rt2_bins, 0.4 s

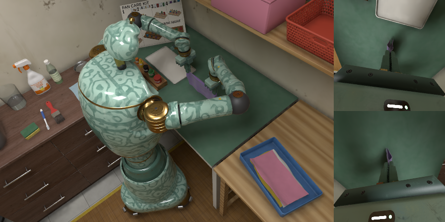R 477 -122 131, 0 7 -100, -100 0 0, 3. L 477 104 131, 1 -8 -100, 100 0 1, 3. Base. Camera -168 -833 1237, 27 56 -79, 80 -59 -14

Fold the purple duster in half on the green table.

0 103 128 105 128 128 128 249 103 128 105 128 128 128 248 128 128 128
